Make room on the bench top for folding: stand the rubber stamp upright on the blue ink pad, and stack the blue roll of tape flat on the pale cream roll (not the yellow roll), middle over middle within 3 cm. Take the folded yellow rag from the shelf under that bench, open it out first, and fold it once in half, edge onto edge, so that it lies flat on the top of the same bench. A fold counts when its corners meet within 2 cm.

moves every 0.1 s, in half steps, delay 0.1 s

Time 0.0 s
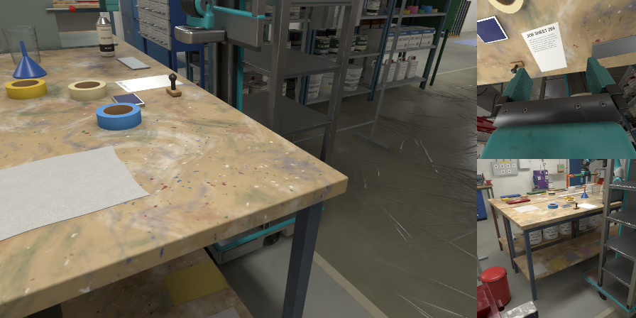C529 R396533557500600500449500586094e444446607

hold
R508506496
R521514489500500500493
R541526476
R562538464500500500494
R578548457
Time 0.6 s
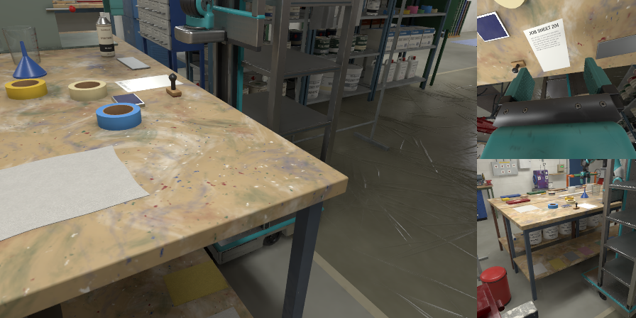C529 R402537554500600500449500586081e445446606

R582552455500500500495
R584554453
R585554451500500500494
R586556453
R585554451498500499495
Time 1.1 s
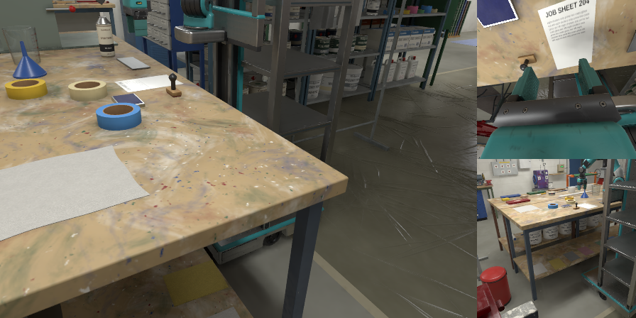C529 R424551542500600501449499586070e448448596

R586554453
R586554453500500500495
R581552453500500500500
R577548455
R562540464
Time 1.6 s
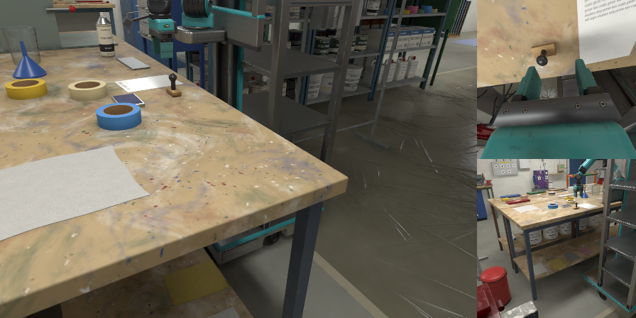C529 R449566528500600500449499586060e456457578

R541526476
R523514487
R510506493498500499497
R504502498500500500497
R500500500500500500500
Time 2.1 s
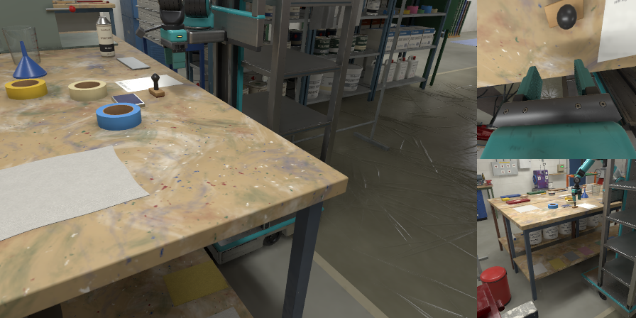C529 R455570524500600500449500586057e459460574

hold
hold
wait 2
R487500500
R473500499
R458500498
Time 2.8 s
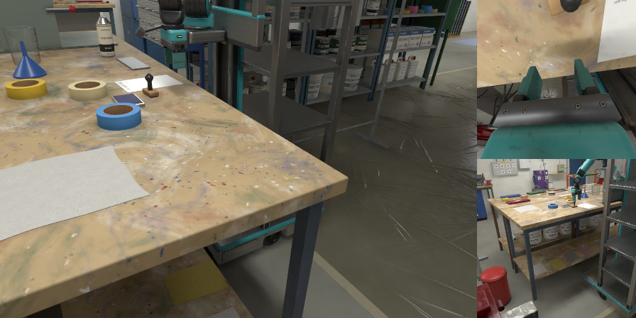C529 R454570524500600500449500586057e458460574

R451500498
R454500498
R468500499
R483500499
hold
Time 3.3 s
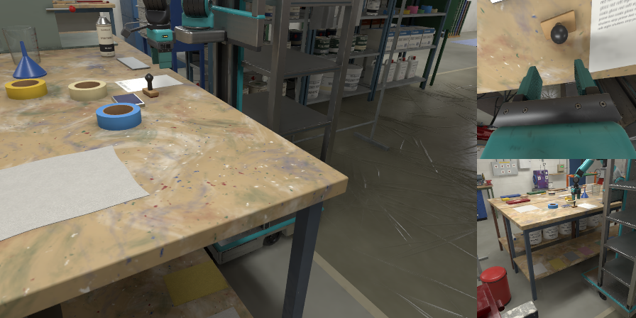C529 R443570524500600500449500586057e453460573

hold
hold
R491500498500496500500
R481500495500494500500
R469500491500490500500
R463500489500488500500
